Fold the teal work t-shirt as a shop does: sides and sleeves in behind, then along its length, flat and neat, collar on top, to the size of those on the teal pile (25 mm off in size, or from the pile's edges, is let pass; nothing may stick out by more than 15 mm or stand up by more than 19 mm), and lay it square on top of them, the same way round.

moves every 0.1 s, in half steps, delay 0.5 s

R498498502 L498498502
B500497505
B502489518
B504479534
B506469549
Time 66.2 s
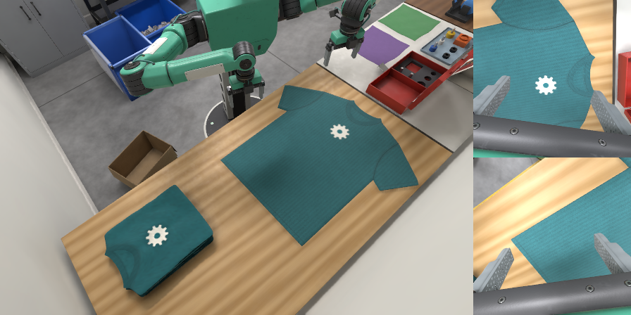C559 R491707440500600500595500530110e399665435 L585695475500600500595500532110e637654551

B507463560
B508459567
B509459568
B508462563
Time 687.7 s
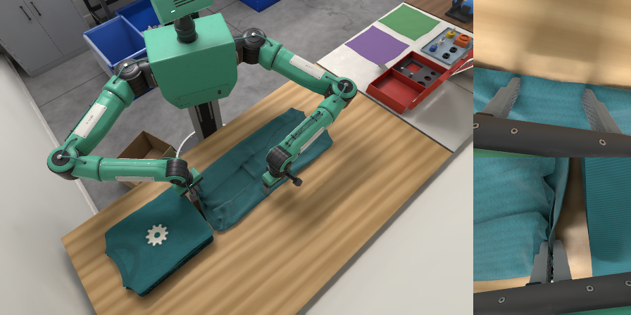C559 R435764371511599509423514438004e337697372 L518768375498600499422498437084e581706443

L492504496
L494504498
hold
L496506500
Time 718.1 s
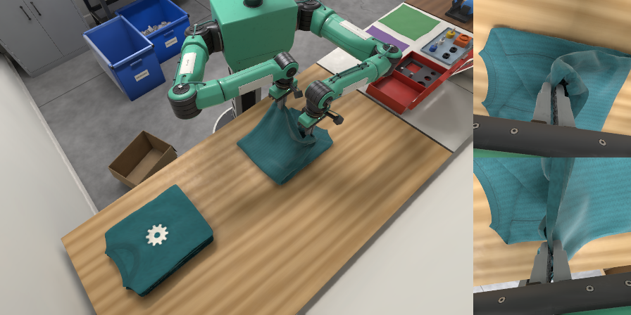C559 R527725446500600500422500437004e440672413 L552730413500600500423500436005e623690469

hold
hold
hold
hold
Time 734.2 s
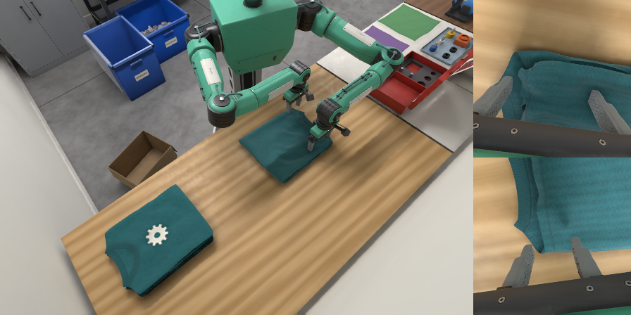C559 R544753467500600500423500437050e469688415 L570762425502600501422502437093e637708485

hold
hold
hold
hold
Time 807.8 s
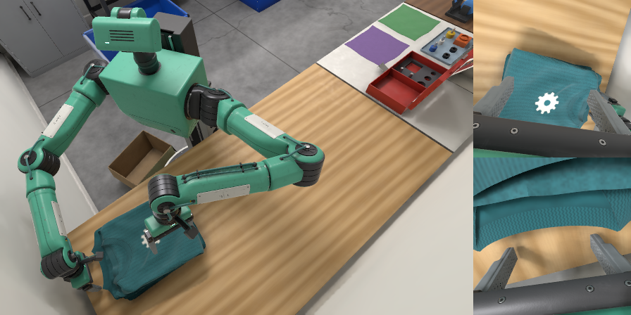C559 R346766291500600500552500415100e307702376 L435699303486596476423474441100e529666346

R502498504
R506498506
R508498508
R508498508500502500500
R508498508
R510498509
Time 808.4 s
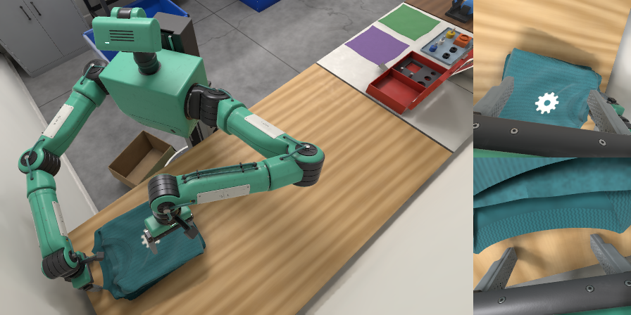C559 R346766291500600500552500415100e307703376 L435699303486596476423474441100e529666346

R509498511
R509498511
R508498508
R506498506
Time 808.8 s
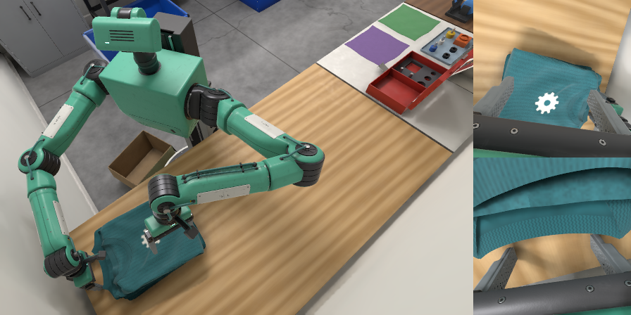C559 R347766292500600499551500414100e306703376 L435699303486596476423474441100e529666346

R506498504
R504498504
hold
hold
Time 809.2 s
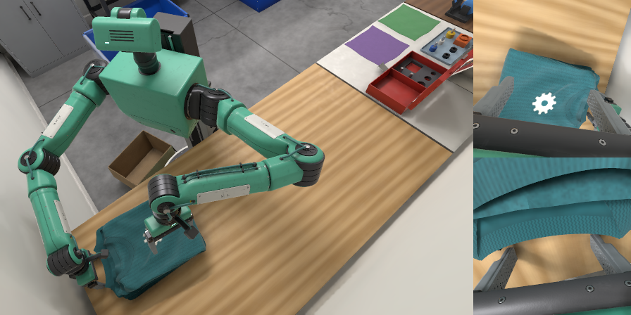C559 R349766293500600500551500414100e306703376 L435699303486596476423474441100e529666346

hold
R502498502
R504498502
R508498502502498500500
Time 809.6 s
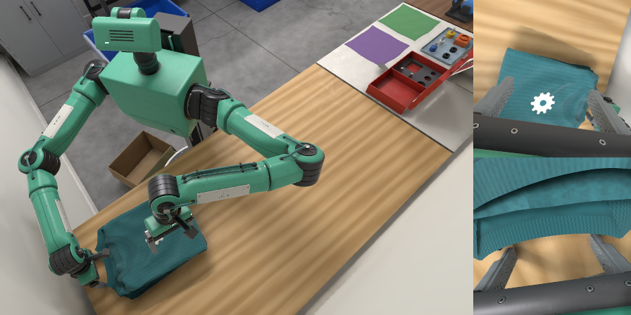C559 R350766294500600500551500414100e306703376 L435699303486596476423474441100e529666346

R510498503502496498500
R512498503500496500500
R510498501500496500500
R512498501500496500500
R512498503500496500500
R512498503
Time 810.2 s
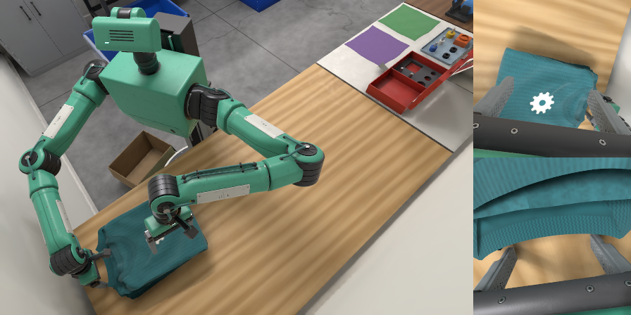C559 R352766294500600501552500415100e307703376 L435699303486596476423474441100e529666346

R512498503500496500500
R512498501500496500500
R514498501500496500500
R512498503498496500500
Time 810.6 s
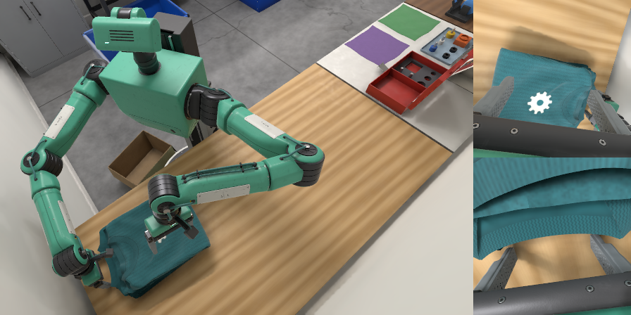C559 R354766293500600501555500416100e309703375 L435699303486596476423474441100e529666346

R512496503498496500500
R510496503500496500500
R512496503500496500500
R514498503500496500500
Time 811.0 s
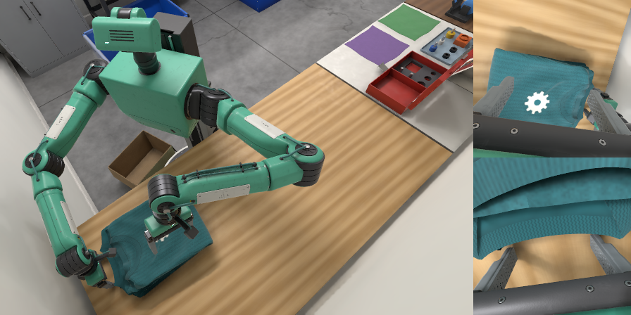C559 R357766293500600501557501418100e311703374 L435699303486596476423474441100e529666346

R514498503500496500500
R512498503500496500500
R510498503
R510498503500498500500
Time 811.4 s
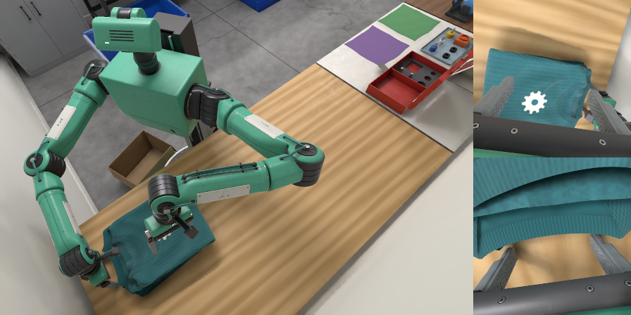C559 R359766293500600501559500420100e312703373 L435699303486596476423474441100e529666346

R510498503500496500500
R508498504
R506498504
hold
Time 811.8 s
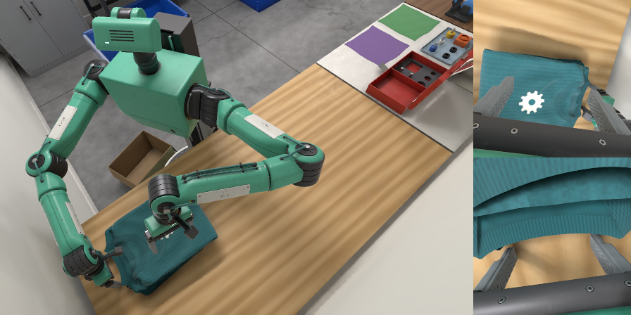C559 R362766293500600501562501421100e314703373 L436699303486596476423474441100e529666346

hold
hold
hold
L504500506500496500500
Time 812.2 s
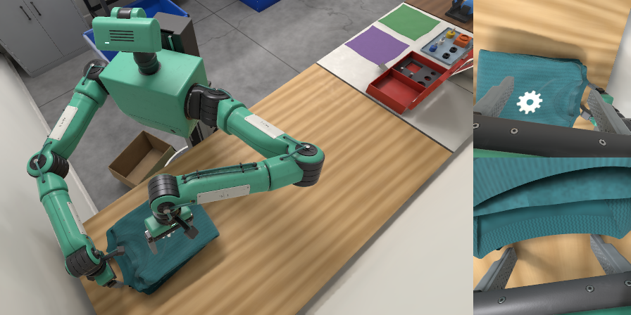C559 R364766293500600501563501422100e316703372 L436699303486596476423474441100e529666346

L507502512502490500500
L513506519504484502500
L517508523506480502500
L523512525506476502500e513502513
L522514529508472502500
L522512531508472502500
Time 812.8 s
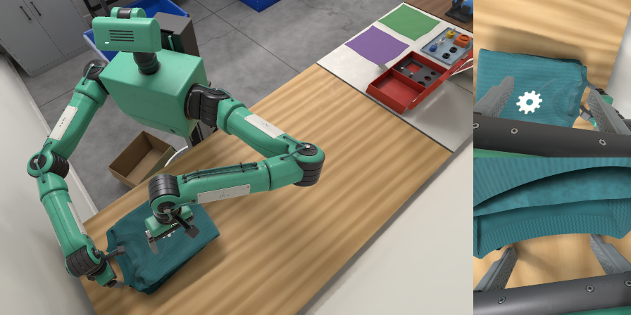C559 R364766293500600501563501423100e316703372 L436700303486596476425474439100e529667346

L522514531508472502500
L520514529508472502500
L520516531508472502500
L520516529508472502500
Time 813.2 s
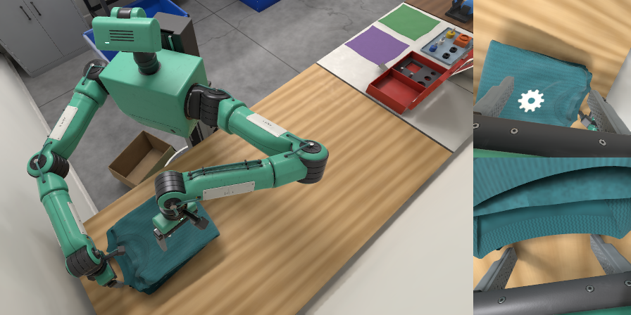C559 R364766293500600501563501423100e316703372 L440702308488597478436475427100e532668349

L518516529508472502500
L516514529508470502500
L516514531508470502500
L516514529508472500500
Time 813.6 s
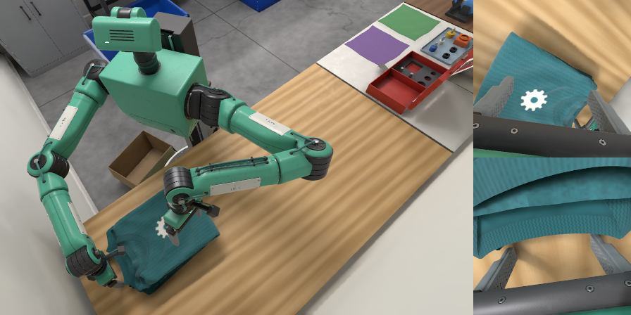C559 R364766293500600501563501423100e316703372 L445706314491598481454479414100e536670352

L516514529506472500500
L514514529506472500500
L514512529506470500500
L514512529506470498500
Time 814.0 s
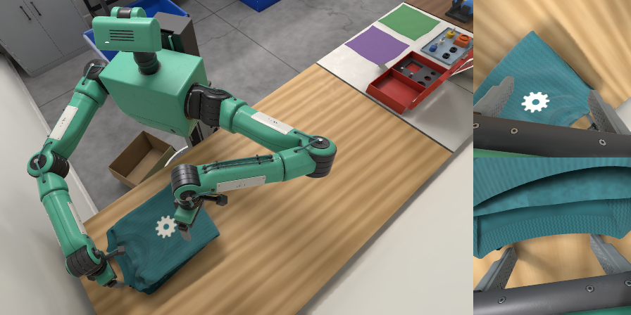C559 R364766293500600501563501423100e316703372 L449710319492599485474484405100e539673355

L514512531504472498500
L514512531504472498500
L512512531506470500500
L510512531506470500500
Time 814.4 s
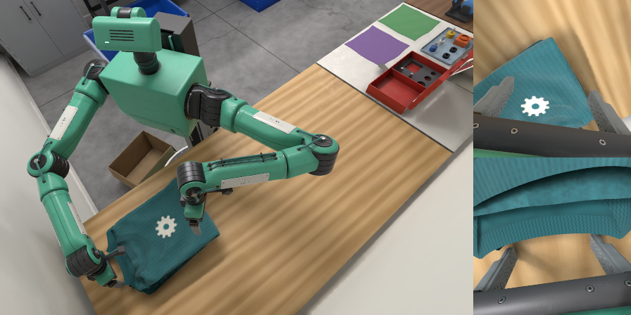C559 R364766293500600501563501423100e316703372 L453713325494599489495489401100e542675358

L510514531504472498500
L510516529504472498500e505500510
L508516529506470500500
L504518528506470500500
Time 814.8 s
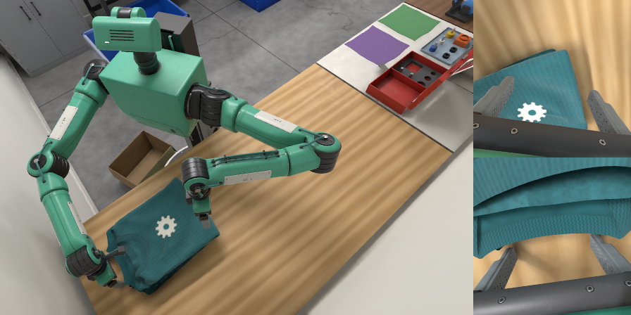C559 R364766293500600501563501423100e316703372 L456716331497600491517492402100e545677361

L504522526506472500500
L503526524504472500500
L499530524504472498500
L497540524504480498500
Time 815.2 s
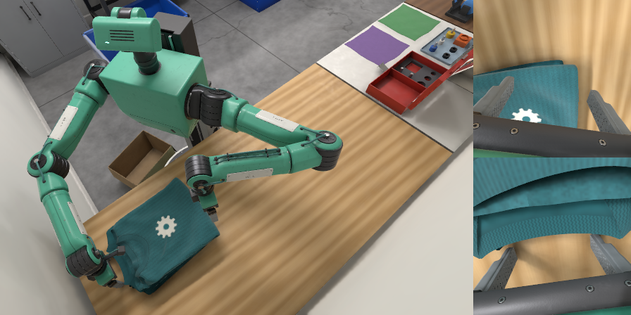C559 R364766293500600501563501423100e316703372 L458720337499600495539495408100e547679363

L495552522
L495562518500498500500
L493564516
L493552514
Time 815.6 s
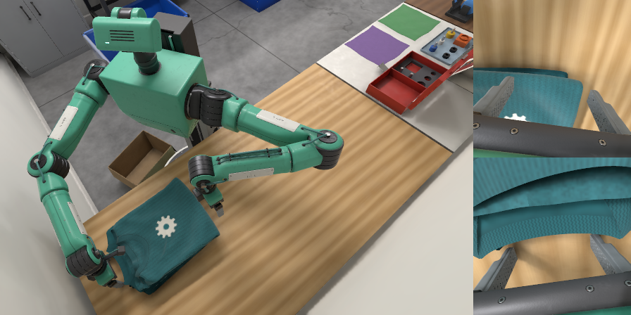C559 R364766293500600501563501423100e316703372 L459725342500600499558499418100e548681366

L495536510500500502500
L498518506
hold
hold
